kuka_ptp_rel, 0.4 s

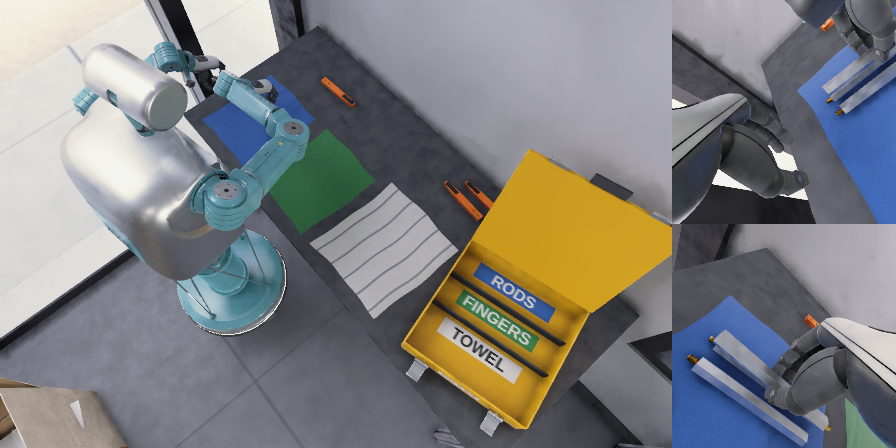R joints 77 -6 -88 85 31 -98 97, 487 93 53, 0 0 -100, 98 -18 0, 13, tips 15 32 124, 21 60 125, 4 61 125. L joints 17 41 -9 136 31 -93 29, 435 268 84, 0 1 -100, -100 9 0, 36, tips 15 -21 124, 21 -72 125, 4 -72 125. Torso joints 264. Base. Camera -86 -770 1339, 27 28 -92, 64 -77 -4

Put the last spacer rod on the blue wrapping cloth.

R: PTP_REL {A1 -0.36, A2 0.02, A3 -0.25, A4 -0.09, A5 -0.34, A6 0.37, A7 -0.05}
R: GRIP(0.0)
R: SET_index({index_x 0.3, index_y -1.5, index_z -0.7})
L: GRIP(36.3)
